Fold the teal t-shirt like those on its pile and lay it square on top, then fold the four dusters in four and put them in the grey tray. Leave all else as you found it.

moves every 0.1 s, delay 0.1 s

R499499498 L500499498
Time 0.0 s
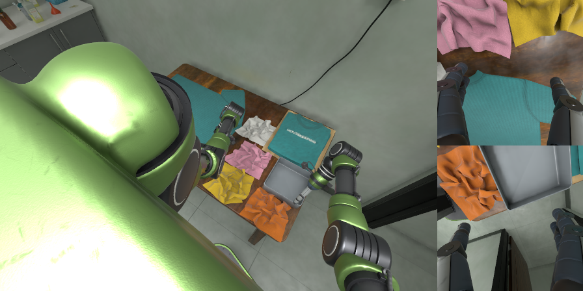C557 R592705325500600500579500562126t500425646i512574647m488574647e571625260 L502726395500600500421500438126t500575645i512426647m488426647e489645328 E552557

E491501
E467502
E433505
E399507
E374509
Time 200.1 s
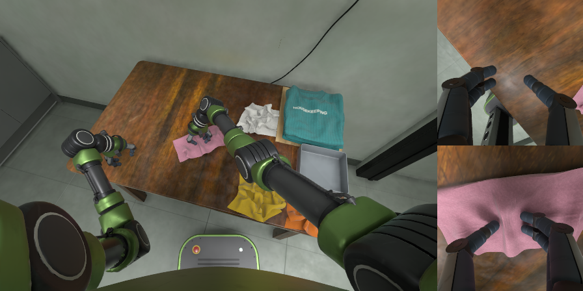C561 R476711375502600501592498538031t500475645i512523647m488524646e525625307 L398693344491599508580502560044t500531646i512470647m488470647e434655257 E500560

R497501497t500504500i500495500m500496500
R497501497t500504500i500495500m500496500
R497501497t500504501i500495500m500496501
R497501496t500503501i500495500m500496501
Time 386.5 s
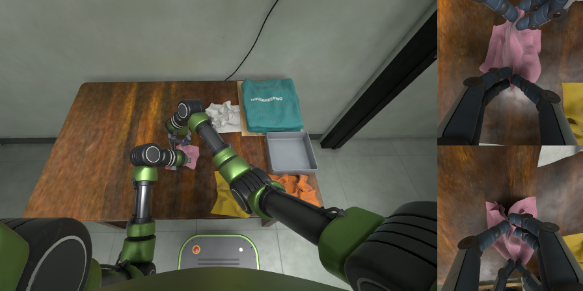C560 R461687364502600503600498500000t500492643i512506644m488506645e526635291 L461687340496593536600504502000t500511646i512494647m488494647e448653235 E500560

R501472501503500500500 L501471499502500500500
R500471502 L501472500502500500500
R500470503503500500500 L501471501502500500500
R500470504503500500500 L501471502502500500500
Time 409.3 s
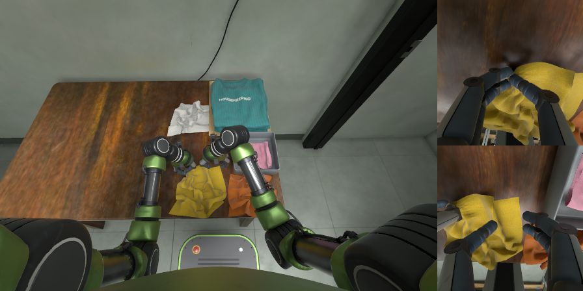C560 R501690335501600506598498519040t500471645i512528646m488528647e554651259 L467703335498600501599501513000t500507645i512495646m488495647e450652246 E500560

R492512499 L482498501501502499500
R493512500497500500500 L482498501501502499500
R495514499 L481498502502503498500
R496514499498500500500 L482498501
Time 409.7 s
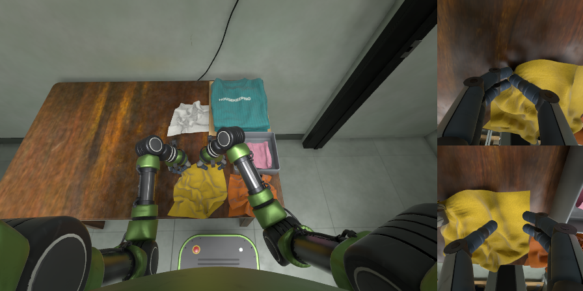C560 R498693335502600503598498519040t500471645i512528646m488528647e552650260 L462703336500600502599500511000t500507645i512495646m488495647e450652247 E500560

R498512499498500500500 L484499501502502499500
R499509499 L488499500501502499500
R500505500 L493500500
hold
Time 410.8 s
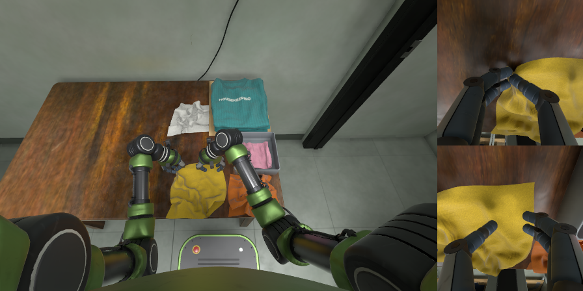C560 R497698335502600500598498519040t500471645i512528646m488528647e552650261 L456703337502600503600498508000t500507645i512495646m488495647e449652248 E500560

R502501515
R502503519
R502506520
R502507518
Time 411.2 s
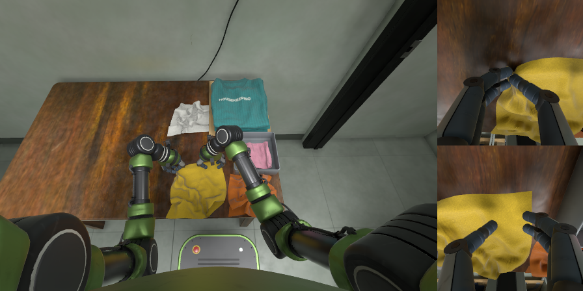C560 R497699340502600500598498519040t500471645i512528646m488528647e551649264 L456703337502600503600498508000t500507645i512495646m488495647e449652248 E500560

R501509514
R501511509
R501513505
R501515501
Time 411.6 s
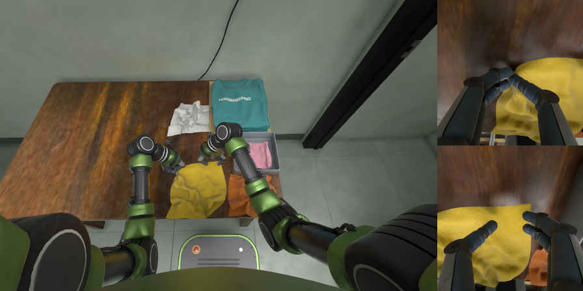C560 R498702345502600500598498519040t500471645i512528646m488528647e549648269 L456703336502600503600498508000t500507645i512495646m488495647e449652248 E500560

R501514500
R500513499
hold
R500504499
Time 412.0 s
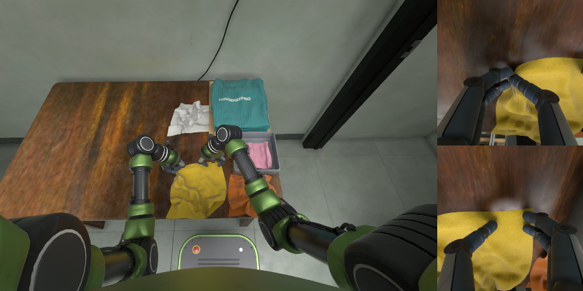C560 R498706345502600500598498519040t500471645i512528646m488528647e549648269 L456703337502600503600498508000t500507645i512495646m488495647e449652248 E500560

hold
hold
R499501499t500504500i500496500m500495500
R498501499i500495500
R497501498t500504500m500495500
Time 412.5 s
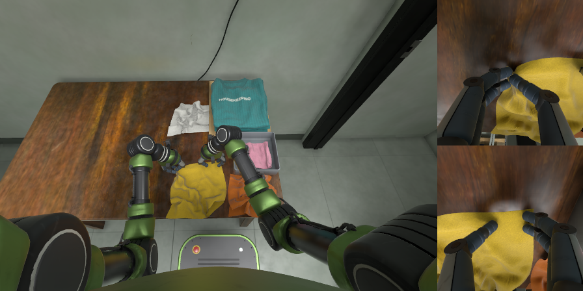C560 R497707345502600500598498519035t500473645i512525646m488525647e549648269 L456703337502600503600498508000t500507645i512495646m488495647e449652248 E500560

R496501498t500504500i500495500m500495500
R496501498t500504500i500495500m500495500
R496501498t500504500m500495500
R496501498t500504500i500495500m500495500
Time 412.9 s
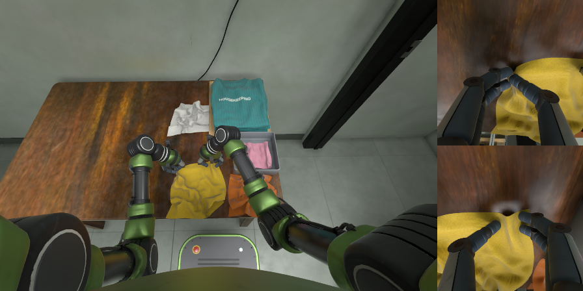C560 R496707345502600501598498519027t500477645i512521646m488521647e549648269 L456703337502600503600498508000t500507645i512495646m488495647e449652248 E500560

R496501498t500504500i500495500m500495500
R496500498t500504500m500495500
R496500498t500504500i500496500m500495500
R496500498i500496500m500496500
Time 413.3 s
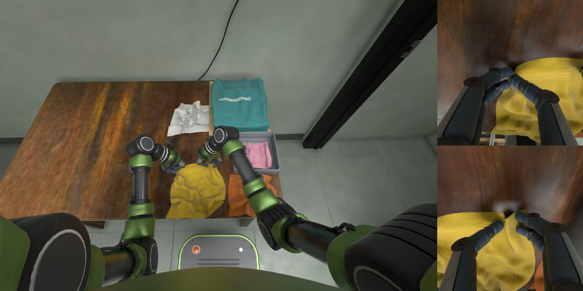C560 R495707345502600501598498519017t500482645i512516646m488516646e548648269 L456703337502600503600498508000t500507645i512495646m488495647e449652248 E500560

R496500498t500504500i500496500m500496500
R495500498i500496500m500496500
Rt500503500i500496500m500496500
R497500499t500503500i500496500m500496500
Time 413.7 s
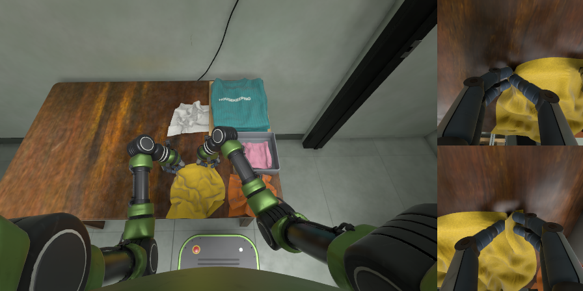C560 R494707344502600500598498519008t500486645i512511646m488511646e548648269 L456703337502600503600498508000t500507645i512495646m488495647e449652248 E500560

Rt500503500i500496500m500496500
Rt500503500i500496500m500496500
Rt500503500i500496500m500496500
Rt500504500i500496500m500496500
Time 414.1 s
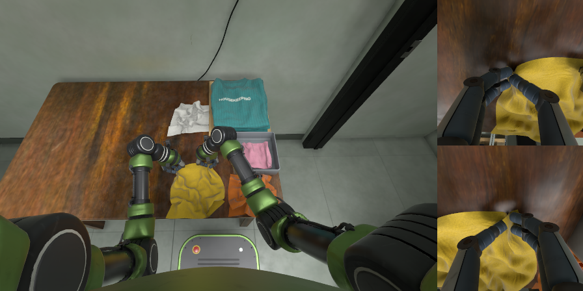C560 R493707344502600500598498519001t500489645i512507646m488507646e548648270 L456703337502600503600498508000t500507645i512495646m488495647e449652248 E500560

Ri500495500m500496500
R500501499t500505500i500495500m500495500
Rt500505500i500494500m500495500
Rt500502499i500498499m500498499
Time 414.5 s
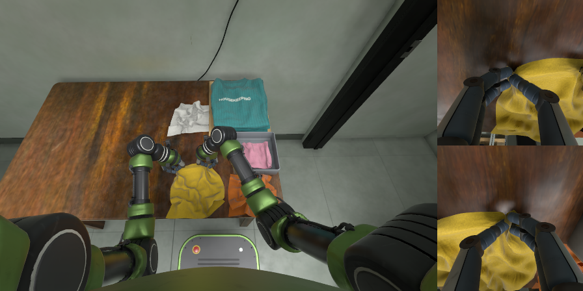C560 R493707344502600501598498519000t500490646i512505647m488505647e548648270 L456703337502600503600498508000t500507645i512495646m488495647e449652248 E500560

Rt500507497i500494497m500494497
R501499499t500511495i500490496m500491496 L500497501
R501494500501501500500t500513494i500489495m500489495 L499493503501499501500
R501487501502502500500m500490496 L499487506502498501500
R500479503504504501500 L498481508503498502500
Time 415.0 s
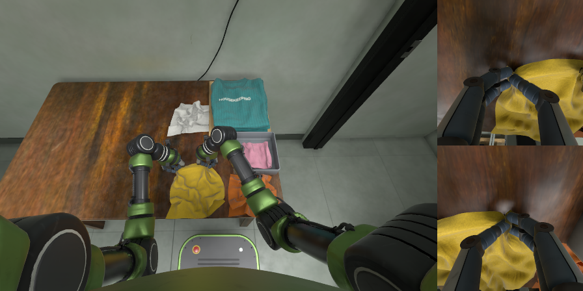C560 R493706344502600501598498518000t500491646i512503647m488503647e548648270 L456702337502600504600498508000t500507645i512495646m488495647e449652248 E500560

R500472504505505501500 L498475511504497502500
R500466505506506502500 L497470514505497502500
R500463507506506502500 L496467517506497502500
R500461508507507502500 L496465519507497501500
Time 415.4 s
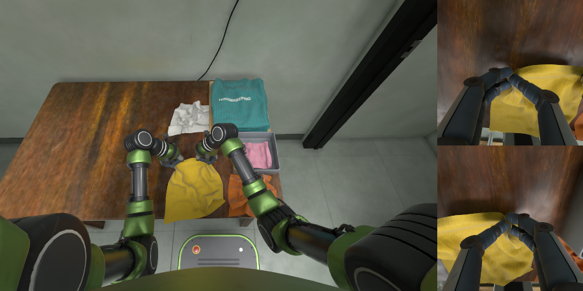C560 R493697346500600506599499513000t500491646i512503647m488503647e548648268 L455694341500600508599499511000t500507645i512495646m488495647e449652249 E500560

R499460510507507502500 L496464519507498501500
R499460511507508502500 L497464519507498500500
R499460513507508502500 L497463519507499500500
R499460514508508502500 L497464519507499499500
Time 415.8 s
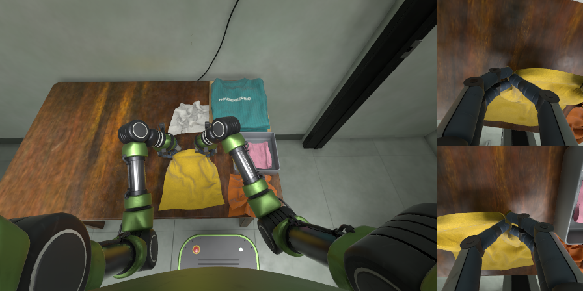C560 R492685349499599513600500505000t500491646i512503647m488503647e549648267 L454683347499599515599499513000t500507645i512495646m488495647e449651253 E500560

R500461516508508502500 L497463519507499499500
R499461517508508503500 L497464519508499498500
R500462518507508502500 L498464520508499498500
R499462519507507502500 L498464520507499498500
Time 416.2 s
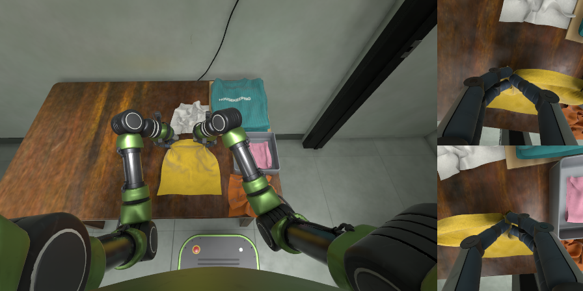C560 R492671356498597523600503495000t500491646i512503647m488503647e547648270 L453670355500597524599496514000t500507645i512495646m488495647e447651260 E500560

R500462519507507502500 L498464521507499499500
R499463519507506502500 L499464521506499499500
R500463520507506501500 L499465522506499499500
R500464521506505501500 L499466522506498499500
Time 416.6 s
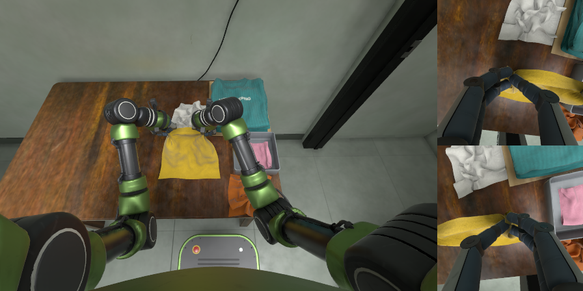C560 R492661361498596529599506489000t500491646i512503647m488503647e546646273 L452661361501595530599494515000t500507645i512495646m488495647e447649265 E500560

R500465522506505501500 L499466523506498500500
R500466523506505501500 L500467524506498500500
R500466524506505500500 L500467524505498500500
R500467524505505500500 L500468525505497499500
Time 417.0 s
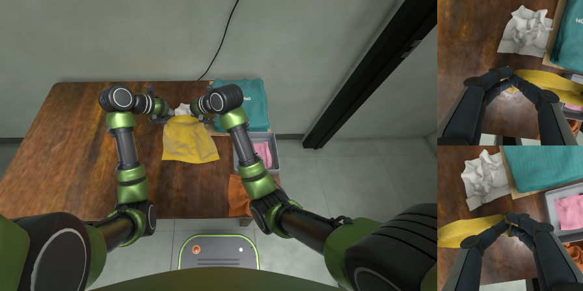C560 R491650369498594535598508484000t500491646i512503647m488503647e543644279 L452650369501593536598493517000t500507645i512495646m488495647e445647273 E500560

R500468523505504500500 L500469523504497499500
R500472521504503500500 L500472521504497500500
R501477518504502500500 L501477518504498500500
R501481515503502500500 L501481514503498500500
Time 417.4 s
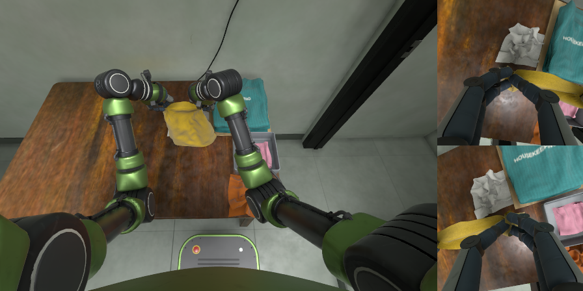C560 R491640377500592540598508480000t500491646i512503647m488503647e540639287 L452640377500591540598491519000t500507645i512495646m488495647e444643283 E500560

R501486510 L501486510
R501491506
R501496502
hold
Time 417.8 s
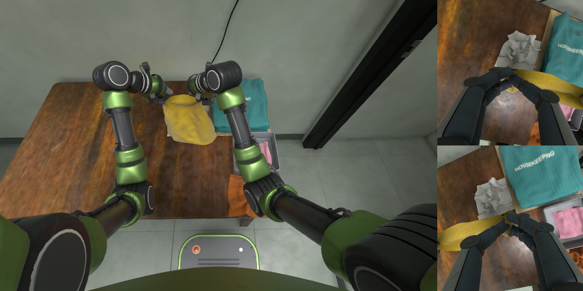C560 R491637380501591542597509479000t500491646i512503647m488503647e539637289 L452637380500591542597491520000t500507645i512495646m488495647e444642286 E500560

hold
hold
hold
hold
